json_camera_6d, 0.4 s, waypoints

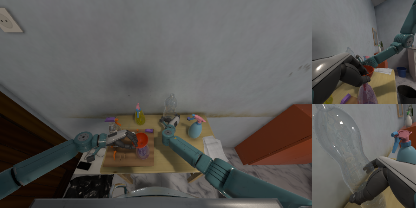R 96 87 767, -32 -27 91, 93 -28 25, 84, tips 18 -2 124, 21 98 126, 4 96 125. L -108 209 526, 70 62 35, -62 77 -12, 0, tips 16 -39 124, 20 -52 125, 4 -53 125. Base. Head 0 46. Camera 743, 0 -70 -72
{"right": {"position": [0.096, 0.087, 0.767], "rotation": [-0.187, -0.921, -0.343, 0.928, -0.280, 0.247], "gripper": 0.084, "thumb": [0.018, -0.002, 0.124], "index": [0.021, 0.098, 0.126], "middle": [0.004, 0.096, 0.125]}, "left": {"position": [-0.108, 0.209, 0.526], "rotation": [0.340, 0.133, -0.931, -0.623, 0.774, -0.117], "gripper": 0.000, "thumb": [0.016, -0.039, 0.124], "index": [0.020, -0.052, 0.125], "middle": [0.004, -0.053, 0.125]}, "base": [0.000, 0.000, 0.000], "head": [0.000, 0.801]}

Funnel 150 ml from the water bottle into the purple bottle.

{"right": {"position": [0.096, 0.087, 0.767], "rotation": [-0.188, -0.921, -0.341, 0.928, -0.280, 0.246], "gripper": 0.096, "thumb": [0.015, -0.017, 0.121], "index": [0.021, 0.109, 0.123], "middle": [0.004, 0.106, 0.125]}, "left": {"position": [-0.108, 0.209, 0.526], "rotation": [0.340, 0.133, -0.931, -0.623, 0.774, -0.117], "gripper": 0.000, "thumb": [0.016, -0.053, 0.119], "index": [0.020, -0.044, 0.122], "middle": [0.005, -0.047, 0.123]}, "base": [0.000, 0.000, 0.000], "head": [-0.001, 0.801]}
